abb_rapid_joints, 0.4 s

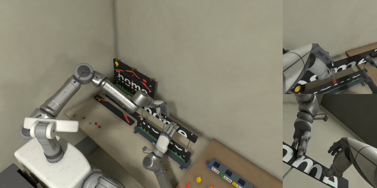R joints 19 59 -43 118 -78 -68 113, 602 -293 327, 99 -14 -1, 1 -1 100, 60, tips 12 13 134, 25 89 135, 6 89 136, -11 89 131. L joints 112 28 -104 97 58 -36 121, 669 -204 307, -4 -47 -88, -99 14 -3, 14, tips 16 -32 134, 27 -62 136, 7 -62 135, -11 -46 60. Torso joints 701. Base. Camera -131 -519 1270, 62 39 -68, 56 -83 4
T_ROB_R: MoveAbsJ [19.1,58.8,-43.2,117.8,-77.5,-68.2,113.2], vmax, fine, tool0;
T_ROB_R: g_MoveTo 59.9;
T_ROB_R: Set_thumb [12.4,12.7,133.9];
T_ROB_R: Set_index [25.3,88.7,135.4];
T_ROB_R: Set_middle [6.4,88.9,135.6];
T_ROB_R: Set_ring [-11.0,89.2,131.4];
T_ROB_L: MoveAbsJ [111.5,27.8,-103.8,96.8,58.0,-36.4,120.7], vmax, fine, tool0;
T_ROB_L: g_MoveTo 13.8;
T_ROB_L: Set_thumb [15.6,-32.3,133.9];
T_ROB_L: Set_index [27.3,-62.1,136.0];
T_ROB_L: Set_middle [6.5,-62.5,134.8];
T_ROB_L: Set_ring [-11.1,-46.4,60.1];
Set_torso [701.5];
Set_base [0.0,0.0,0.0];

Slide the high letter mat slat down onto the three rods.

T_ROB_R: MoveAbsJ [19.1,58.7,-43.2,117.9,-77.6,-68.3,113.1], vmax, fine, tool0;
T_ROB_R: Set_thumb [12.2,12.8,133.9];
T_ROB_R: Set_index [25.3,89.2,135.4];
T_ROB_R: Set_middle [6.4,89.3,135.6];
T_ROB_R: Set_ring [-11.0,89.4,131.5];
T_ROB_L: MoveAbsJ [103.5,25.3,-104.5,95.6,46.5,-37.1,126.0], vmax, fine, tool0;
T_ROB_L: g_MoveTo 0.0;
T_ROB_L: Set_thumb [15.6,-67.9,118.9];
T_ROB_L: Set_index [22.8,-44.5,128.4];
T_ROB_L: Set_middle [5.6,-47.4,126.8];
T_ROB_L: Set_ring [-11.0,-46.1,59.9];
Set_base [0.0,0.1,0.0];
